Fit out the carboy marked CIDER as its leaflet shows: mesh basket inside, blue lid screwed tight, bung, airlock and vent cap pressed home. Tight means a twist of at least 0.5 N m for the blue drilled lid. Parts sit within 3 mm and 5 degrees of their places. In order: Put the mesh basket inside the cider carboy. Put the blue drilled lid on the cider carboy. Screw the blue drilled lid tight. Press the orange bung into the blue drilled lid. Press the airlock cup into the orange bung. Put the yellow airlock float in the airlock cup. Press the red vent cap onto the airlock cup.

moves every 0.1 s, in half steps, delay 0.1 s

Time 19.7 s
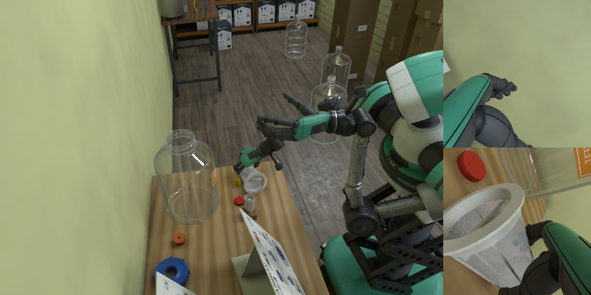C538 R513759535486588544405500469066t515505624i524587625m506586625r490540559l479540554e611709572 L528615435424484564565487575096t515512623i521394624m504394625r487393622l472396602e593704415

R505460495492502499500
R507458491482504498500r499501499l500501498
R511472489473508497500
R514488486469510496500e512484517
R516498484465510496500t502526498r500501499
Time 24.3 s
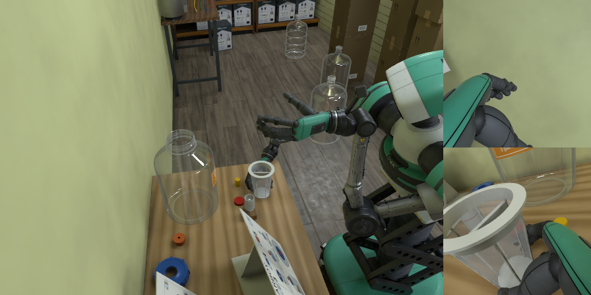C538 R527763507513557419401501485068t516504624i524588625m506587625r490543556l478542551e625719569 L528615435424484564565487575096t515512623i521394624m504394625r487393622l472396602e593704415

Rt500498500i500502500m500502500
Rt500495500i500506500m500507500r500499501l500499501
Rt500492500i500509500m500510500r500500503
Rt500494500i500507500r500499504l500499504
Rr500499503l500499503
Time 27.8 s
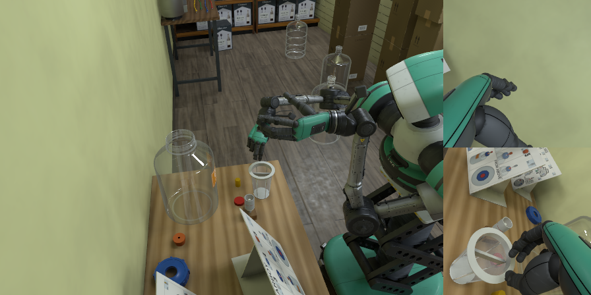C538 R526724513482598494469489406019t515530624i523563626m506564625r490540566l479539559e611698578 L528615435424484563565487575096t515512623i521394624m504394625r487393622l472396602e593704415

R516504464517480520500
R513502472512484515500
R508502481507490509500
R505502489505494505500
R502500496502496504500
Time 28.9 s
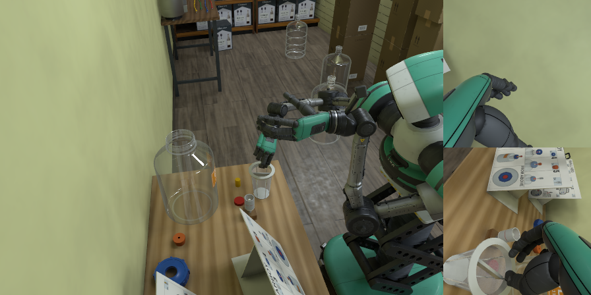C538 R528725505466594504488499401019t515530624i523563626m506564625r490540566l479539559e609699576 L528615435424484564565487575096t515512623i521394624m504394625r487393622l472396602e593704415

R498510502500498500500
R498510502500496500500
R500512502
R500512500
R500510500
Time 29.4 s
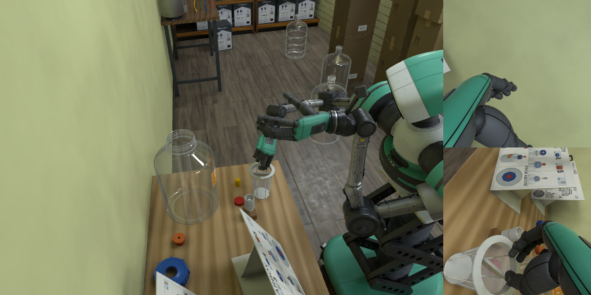C538 R528728505466594503490499400019t515530624i523563626m506564625r490540566l479539559e610700576 L528615435424484564565487575096t515512623i521394624m504394625r487393622l472396602e593704415

R500510500500498500500
R500510502
R498510502500498500500
R498510502
R500510500500498500500
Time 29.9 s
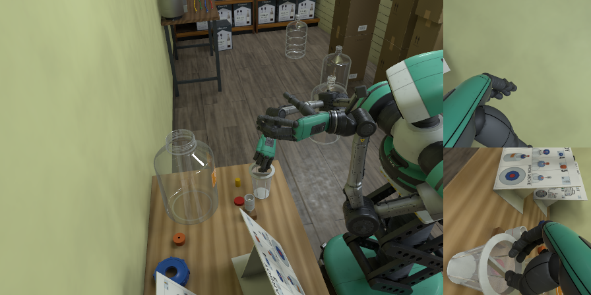C538 R528731506466594502492500400019t515530624i523563626m506564625r490540566l479539559e610701576 L528615435424484564565487575096t515512623i521394624m504394625r487393622l472396602e593704415

R500510500
R500510500
R500512500
R500512500
R500510500
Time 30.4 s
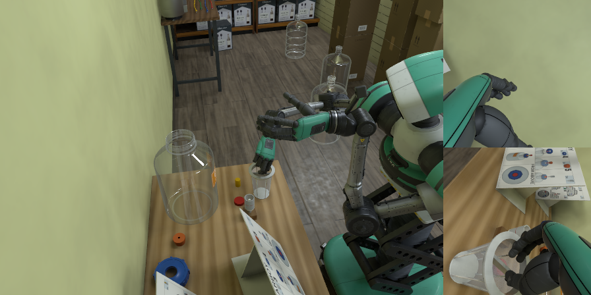C538 R528734506466594502493500400019t515530624i523563626m506564625r490540566l479539559e611702576 L528615435424484564565487575096t515512623i521394624m504394625r487393622l472396602e593704415

R500510500
R500510500
R500510500
R502510500
R502512500
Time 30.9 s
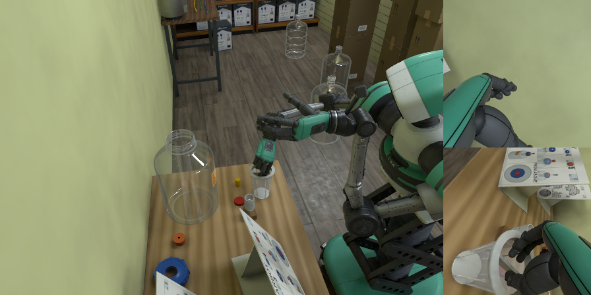C538 R527737506466594502493500400019t515530624i523563626m506564625r490540566l479539559e611703576 L528615435424484564565487575096t515512623i521394624m504394625r487393622l472396602e593704415

R500510500
R500506500
hold
hold
hold
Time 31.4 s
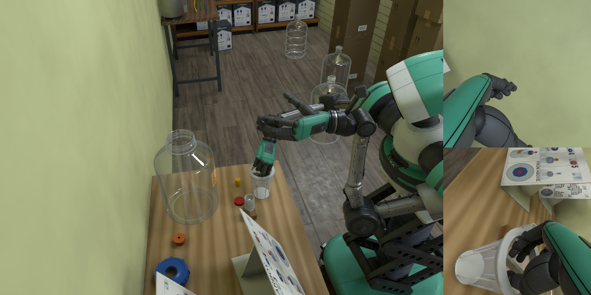C538 R528740506466594502493500400019t515530624i523563626m506564625r490540566l479539559e611703575 L528615435424484564565487575096t515512623i521394624m504394625r487393622l472396602e593704415

Rt500505500i500494500m500495500
hold
Ri500494500m500495500
Rt500504500i500494500m500494500
Rt500504500i500494500m500495500
Rt500504500i500493499m500494499
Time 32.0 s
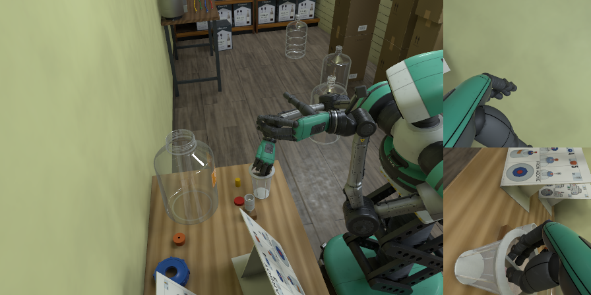C538 R528740506466594502493500400006t515535624i523556626m506557626r490540566l479539559e611703575 L528615435424484564565487575096t515512623i521394624m504394625r487393622l472396602e593704415

Rt500501500i500497499m500499499
Rt501506498i499496498m500498498r500500499
Rt501512496i499495498m499496498r500500497l500500497
Rt502515494i498493497m499494497
Rt502514495r500500497l501500497
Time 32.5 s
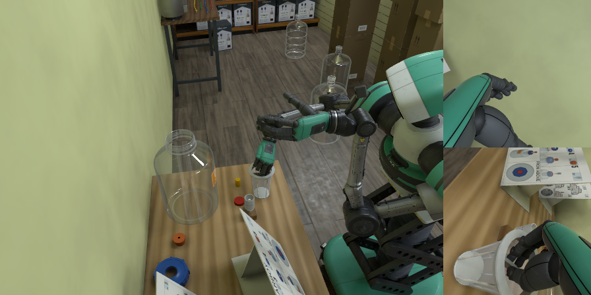C538 R528740506466594502493500400002t515537624i524553626m506555625r490540564l479539558e611703575 L528615435424484564565487575096t515512623i521394624m504394625r487393622l472396602e593704415

Ri498492497m500493497r500500497l501501498
Rl501501498
Rr500500497l500500498
Rr500500497l500500498
R500492500
R500478500r500501497l500501498
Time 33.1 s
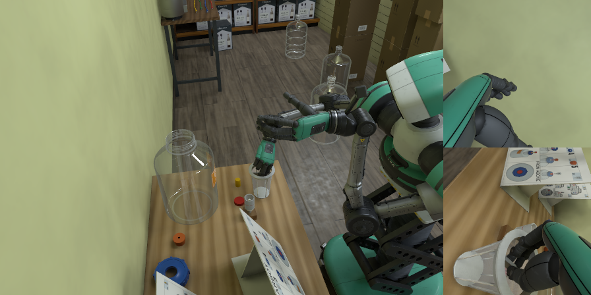C538 R528740506466594502493500400001t515537624i524553626m507554625r491540559l479540554e611703575 L528615435424484564565487575096t515512623i521394624m504394625r487393622l472396602e593704415

R498454500500504500500
R494428503500508500500
R484410504500510500500r499501499l500501499
R476402505500512500500
R468398506498512500500
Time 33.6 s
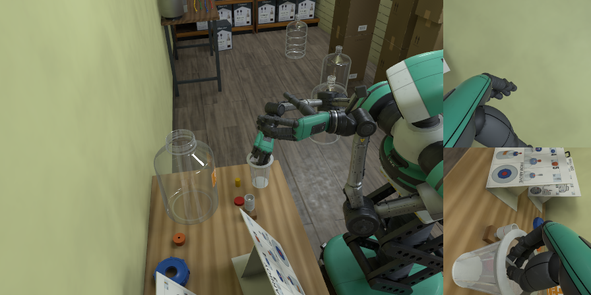C538 R525723507466594504487500401001t515537624i524553626m507554625r490541557l478541552e608700576 L529615435424484564565487575096t515512623i521394624m504394625r487393622l472396602e593704415

R465398508498512500500r500502499
R463398509500512500500
R463400509500514500500
R463400509498514500500
R463400509498512500500
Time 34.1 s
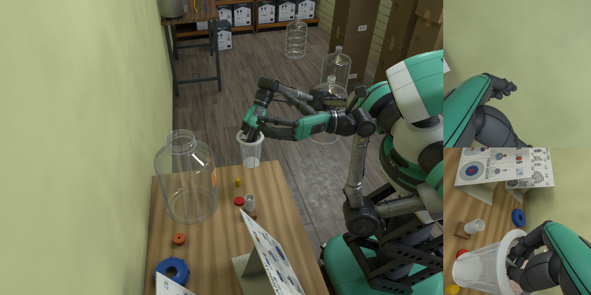C538 R515695509467594508474499403001t515537624i524553626m507554625r490543556l478542551e595694570 L528615435424484563565487575096t515512623i521394624m504394625r487393622l472396602e593704415

R461398509500512500500
R461400507500512502500
R463400507500512502500
R463400507500512502500
R461400509498512502500
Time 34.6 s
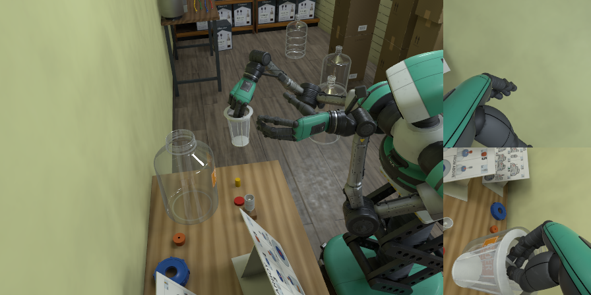C538 R505668512468594511463498407001t515537624i524553626m507554625r490543556l478542551e581682559 L528615435424484563565487575096t515512623i521394624m504394625r487393622l472396602e593704415

R461400509498514502500
R461402507500514502500
R460404505500512502500
R464416504500510502500
R474436505500508502500
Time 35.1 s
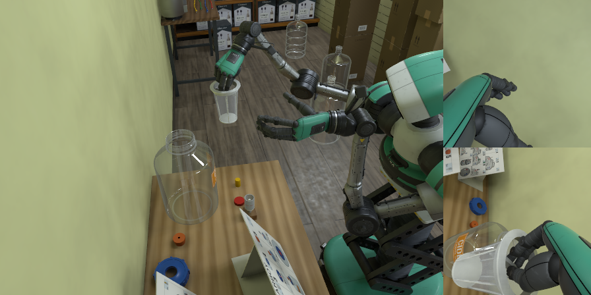C538 R494641515469594514453497412001t515537624i524553626m507554625r490543556l478542551e573659545 L528615435424484563565487575096t515512623i521394624m504394625r487393622l472396602e593704415

R484460504
R490480501500502502500
R496492500500502502500
hold
hold
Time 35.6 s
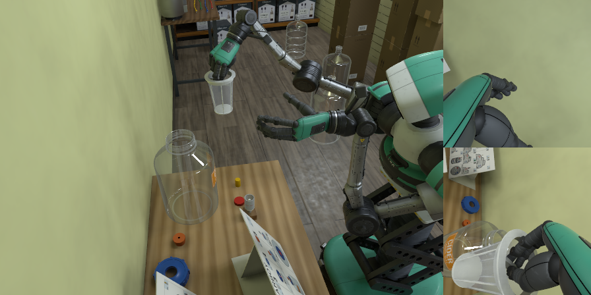C538 R491634516469594515450497414001t515537624i524553626m507554625r490543556l478542551e573647538 L528615435424484564565487575096t515512623i521394624m504394625r487393622l472396602e593704415

hold
hold
R500500500 B503502499
B508505498
B513508498
B518510497
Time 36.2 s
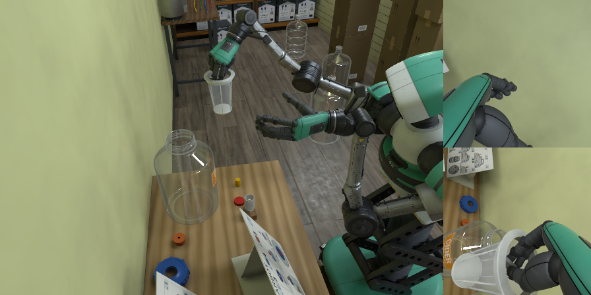C538 R490633516468594515449497414001t515537624i524553626m507554625r490543556l478542551e572648537 L527615434425484564566487574096t515512623i521394624m504394625r487393622l472396602e592704414

B524513495
B528516494
B531518494
B533519494
B535520493
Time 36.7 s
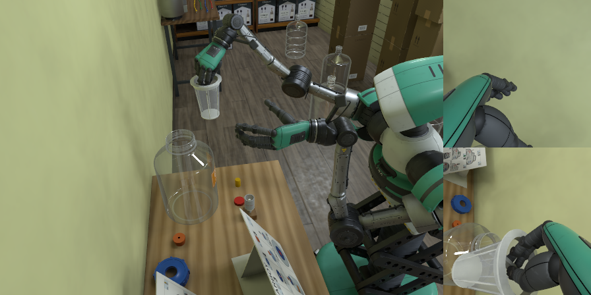C538 R478634508469594516448497415001t515537624i524553626m507554625r490543556l478542551e561648529 L513615426426484565567487573096t515512623i521394624m504394625r487393622l472396602e579704406

B536521493
Rt502514495m499495498 B537521493
B536520493
B533519493
B530517494
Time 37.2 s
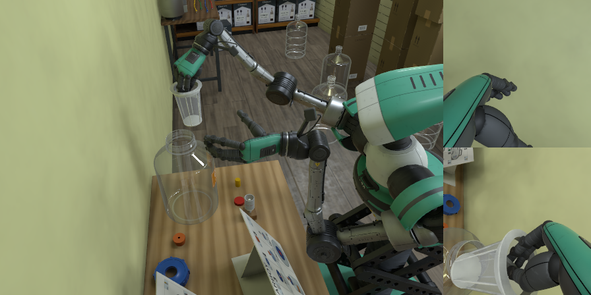C538 R461634499469594517445497416001t515537624i524553626m506554625r490543556l478542551e546648518 L494616415428484567569487571096t515512623i521394624m504394625r487393622l472396602e560704394

B527515495
B523513496
B518511496
B513508497
B507504499
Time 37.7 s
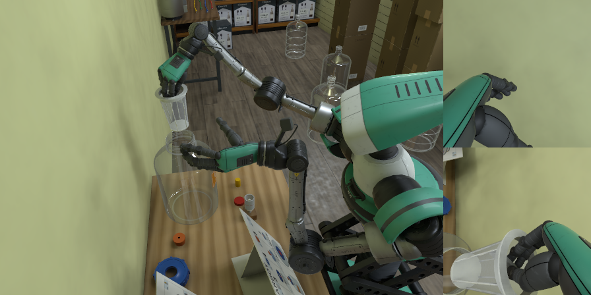C538 R451634493470594517444497417001t515537624i524553626m506554625r490543556l478542551e535648510 L482616409429484568570487570096t515512623i521394624m504394625r487393622l472396602e547704387

hold
hold
hold
hold
hold
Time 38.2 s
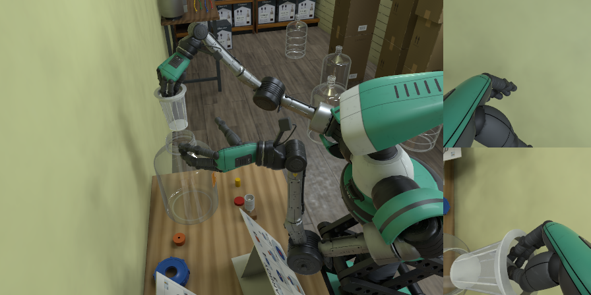C538 R450634493470594517444497417001t515537624i524553626m506554625r490543556l478542551e533648510 L482615409429484568570487570096t515512623i521394624m504394625r487393622l472396602e545704385

R502512502498500502500
R505528507497500505500
R506546511495500507500
R506558511493500507500
R505570507
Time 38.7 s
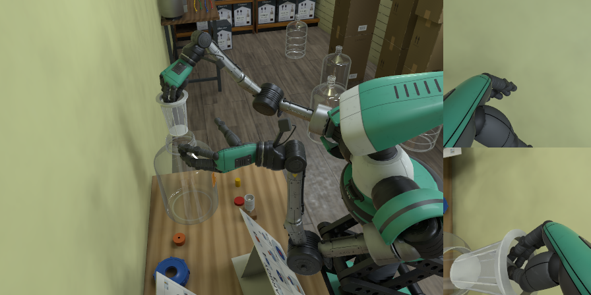C538 R451641494466593515444493417001t515537624i524553626m506554625r490543556l478542551e533657515 L482615409429484568570487570096t515512623i521394624m504394625r487393622l472396602e545704385

R505578503498500500500
R502582502
R500586502500500500500
R500586502
R500584500
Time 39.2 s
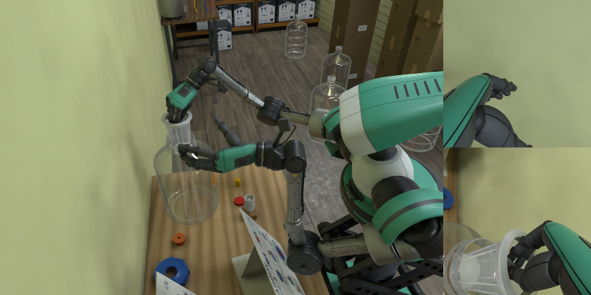C538 R451664495464592514444491417001t515537624i524553626m506554625r490543556l478542551e538676525 L482615409429484568570487570096t515512623i521394624m504394625r487393622l472396602e545704385

R502572500e525538526
R502558500
R502540502
R500526502
R500514500
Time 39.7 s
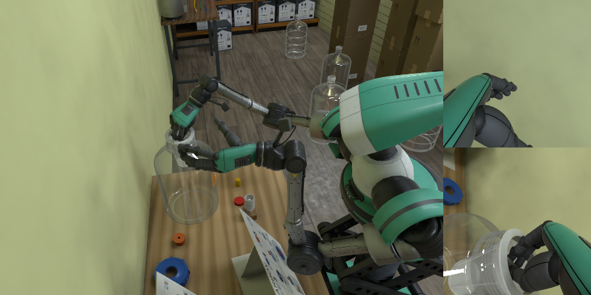C538 R451679495464592514445491417001t515538624i524553626m506555625r490543556l478542551e544686530 L482615409429484568570487570096t515512623i521394624m504394625r487393622l472396602e545704385

R500508500500502500500t502510497i498493498m500495498
R500504500t500503499i499498499m500498499
Rt500499500i500501500m500501500
Rt500499500m500502500
Rt500498500i500502500m500502500
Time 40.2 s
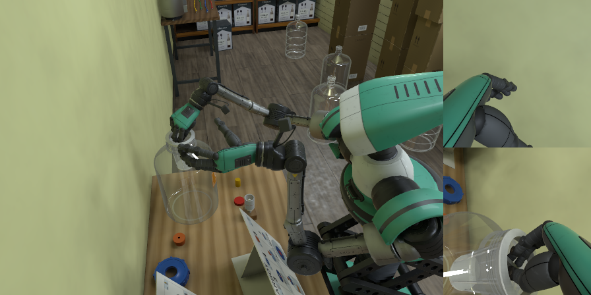C538 R451682494464592514444491418004t515536624i524555626m506556626r490543556l478542551e544687530 L482615409429484568570487570096t515512623i521394624m504394625r487393622l472396602e545704385

Rt500498500i500502500m500502500
Rt500495500i500506499m500506500r500499501l500499501
Rt500496500i500508499r500499502l500500503
Ri500506499r500498506l500498505
Ri500502500r500499504l500499503
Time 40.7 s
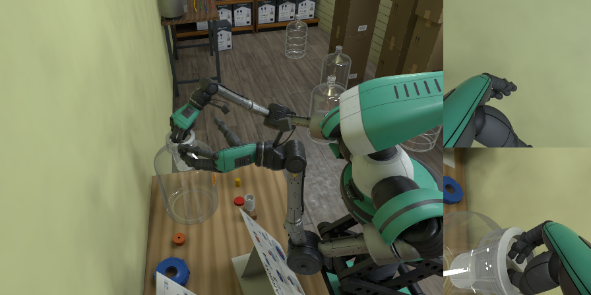C538 R451682495464592514444491418015t515532624i524562625m506562626r490542557l478541553e544687530 L482615409429484568570487570096t515512623i521394624m504394625r487393622l472396602e545704385

Rr500499507l501497504
Rr500499505l501499503
Rl501499503
hold
Rr500500501l500500501
hold
R500498498
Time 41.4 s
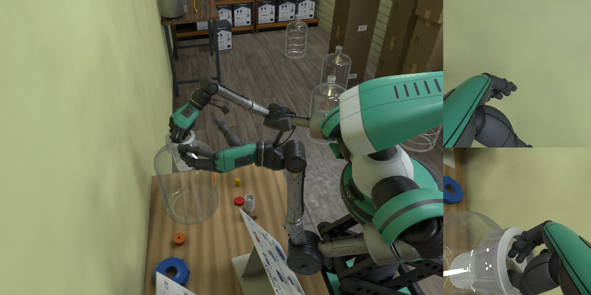C538 R451682495464592514444491418016t515531624i524562625m506563626r490540566l479539559e544687530 L482615409429484568570487570096t515512623i521394624m504394625r487393622l472396602e545704385

R499498496
hold
hold
hold
R501500496t500503500i500496500m500496499
R501500494i500495500m500494499
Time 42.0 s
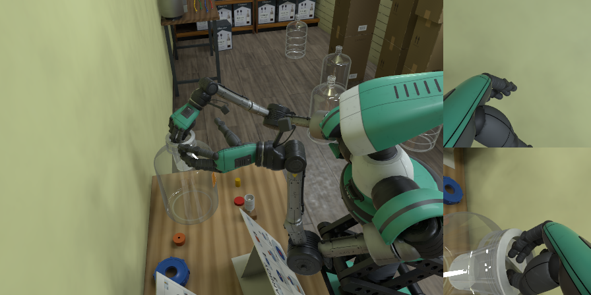C538 R451682494464592514444491418016t515531624i524562625m506563626r490540566l478539559e544687530 L482615409429484568570487570096t515512623i521394624m504394625r487393622l472396602e545704385

Rt500503501i500495500
R500498498t500503500i500495500m500495500
Rt500504500i500495500m500496500
Rt500505500i500495500m500496500
Ri500495500m500495500
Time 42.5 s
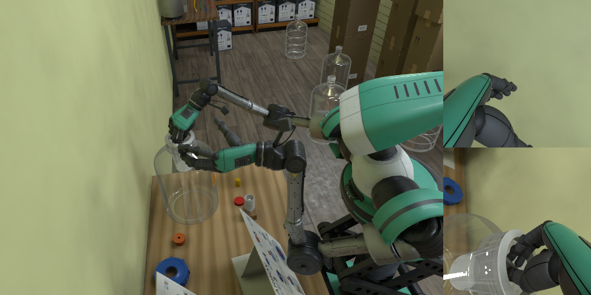C538 R451682493464592514444491418004t515536624i524555626m506555625r490540566l478539559e544687530 L482615409429484568570487570096t515512623i521394624m504394625r487393622l472396602e545704385

Rt500503499i499498499m500499499
Rt501508497i498496498m499497498r500500497l501501498
Rt501507497i499498498r500500498l501500498
Rt500502500i500499500m500499500r500500499l500500499
Rt500499501i501500501m501500501r500500502l500499501
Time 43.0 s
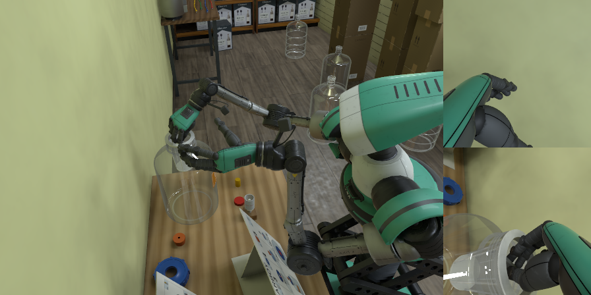C538 R451682493464592514444491418002t515537624i524554625m506554625r490540564l479539557e544687530 L482615409429484568570487570096t515512623i521394624m504394625r487393622l472396602e545704385

Rt500498501i501501501m501501501
Rt500497500i500502500m500502500l500500501
Rt500497500i500503500m500503500
Rt500495500i500507500m500507500
Rt500497500i500507500m500506500l500500501
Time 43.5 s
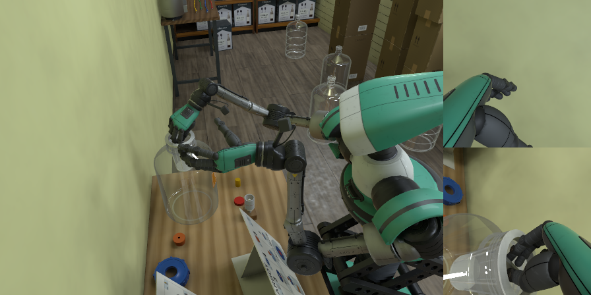C538 R451682493464592514444491418009t515533625i525557626m507557626r490540566l478539559e544687530 L482615409429484568570487570096t515512623i521394624m504394625r487393622l472396602e545704385

Rt500499499i499504499
Rt500501499
hold
Rt500501500m500499500
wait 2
R502486500
R502470500
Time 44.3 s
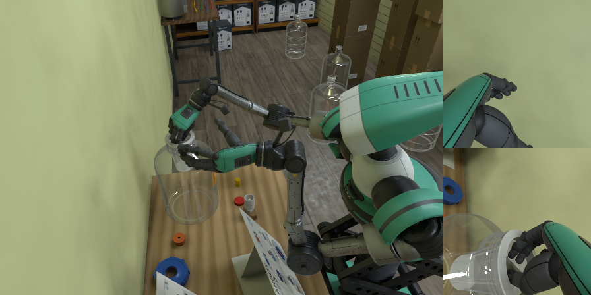C538 R451682493464592514444491418014t515532624i524562625m507561626r490540566l478539560e544687530 L482615409429484568570487570096t515512623i521394624m504394625r487393622l472396602e545704385

R500456500
R500446498500498500500
R498434490503492495500
R498424480507486493500
R497426474509484492500
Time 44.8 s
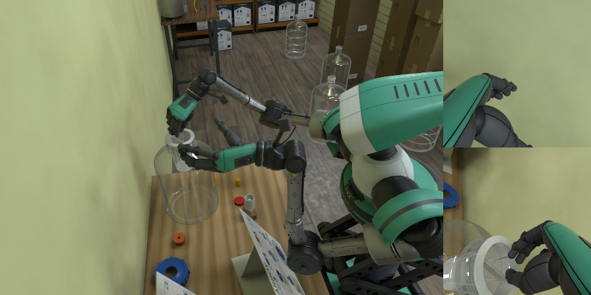C538 R451669493465593514446492416014t515532624i524562625m507561626r490540566l478539560e539679526 L482615409429484568570487570096t515512623i521394624m504394625r487393622l472396602e545704385

R498436478509486492500
R499458486505490495500
R500478492
R500492498502498500500
hold
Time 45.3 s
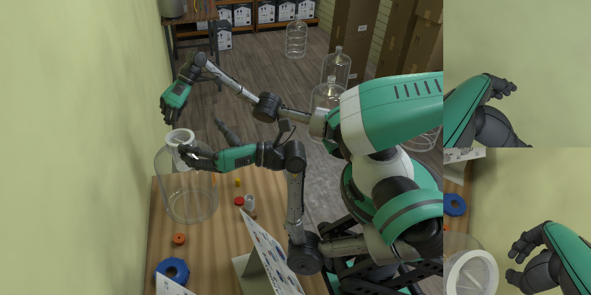C538 R450656488470594515454500411014t515532624i524562625m507561626r490540566l478539560e533666516 L482615409429484568570487570096t515512623i521394624m504394625r487393622l472396602e545704385

hold
hold
B500502504
B501508516
B501515532
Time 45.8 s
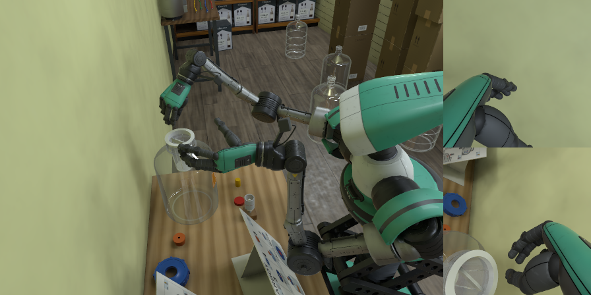C538 R450655488470594515455500411014t515532624i524562625m507561626r490540566l478539560e532665515 L482615409428484568570487570096t515512623i521394624m504394625r487393622l472396602e546704385

B501523548
B501528559
B501531565
B501531566
B501529561
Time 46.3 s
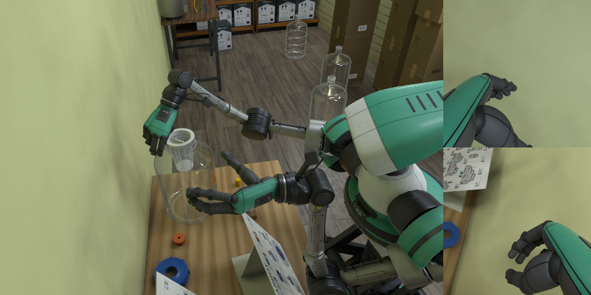C538 R443655442467594510472500404014t515532624i524562625m507561626r490540566l478539560e519665485 L489616370417484554556487582096t515512623i521394624m504394625r487393622l472396602e556704359

B501524552
B501518539
B501511522
hold
hold
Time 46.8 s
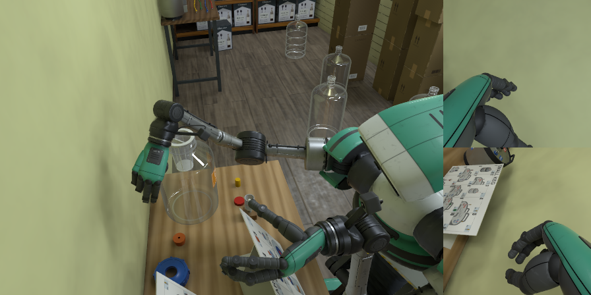C538 R445655400466594505489501401014t515532624i524562625m507561626r490540566l478539560e513665455 L503615337410484540542487590096t515512623i521394624m504394625r487393622l472396602e570704338

hold
hold
hold
hold
hold
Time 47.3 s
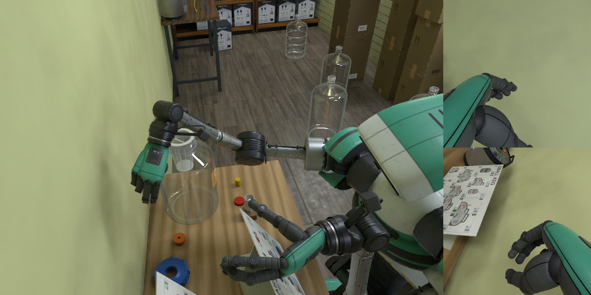C538 R445655401466594504489500401014t515532624i524562625m507561626r490540566l478539560e513665455 L502615338409484539541487590096t515512623i521394624m504394625r487393622l472396602e570704338

hold
Rt500498501i500504501m500501500
Rt500483502i501521501m500512501r500499505l501500501
Rt499459499i500546495m500536499r498509529l501500515
Rt499444488i500558484m498555490r496543547l497522541
